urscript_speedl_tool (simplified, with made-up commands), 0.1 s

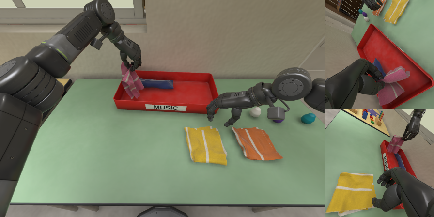R 207 390 297, -4 100 -3, -86 -2 50, 41, tips 15 19 125, 21 75 126, 4 75 125, -13 76 122, -28 78 110. L -148 319 546, -23 92 31, -96 -27 7, 0, tips 15 -41 124, 21 -56 126, 4 -56 125, -12 -49 121, -28 -52 109. Base. Head 0 40. Camera 512, 0 74 68, 100 0 0

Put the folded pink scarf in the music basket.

right: speedl(in_tool([0.000, 0.000, 0.000, 0.00, 0.00, 0.00]), a=5)
right: rq_move(145)
right: set_thumb([0.000, 0.000, 0.000])
right: set_index([0.000, 0.000, 0.000])
right: set_middle([0.000, 0.000, 0.000])
right: set_ring([0.000, 0.000, 0.000])
right: set_little([0.000, 0.000, 0.000])
left: speedl(in_tool([0.016, 0.035, 0.042, -0.09, 0.02, 0.03]), a=5)
left: rq_move(255)
left: set_thumb([0.000, 0.000, 0.000])
left: set_index([0.000, 0.000, 0.000])
left: set_middle([0.000, 0.000, 0.000])
left: set_ring([0.000, 0.000, 0.000])
left: set_little([0.000, 0.000, 0.000])
set_base([0.000, 0.000, 0.00])
set_head([0.00, 0.00])
